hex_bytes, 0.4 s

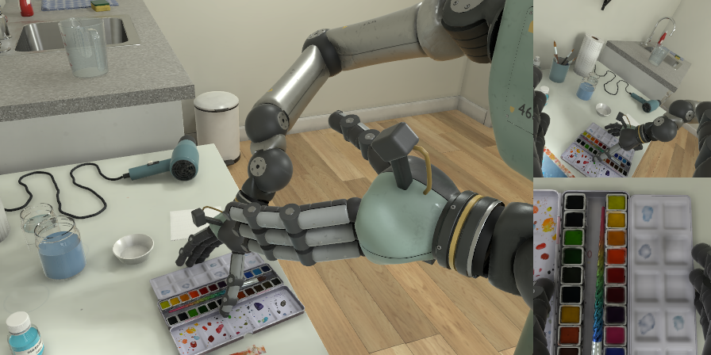R -107 606 665, -48 84 -26, -53 -5 84, 120, tips 0 -71 146, 23 66 148, 0 67 147, -23 71 146. L 30 229 398, -73 7 68, 61 -37 70, 126, tips 0 76 145, 23 -74 147, 0 -74 147, -23 -74 147. Camera 630, 0 51 86, 100 0 0

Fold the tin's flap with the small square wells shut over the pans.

8087FD7EB7A37EF7C030C8008008008007ED7FE8008008008007E080F800800800800800800000800800800800800800800800800800800800
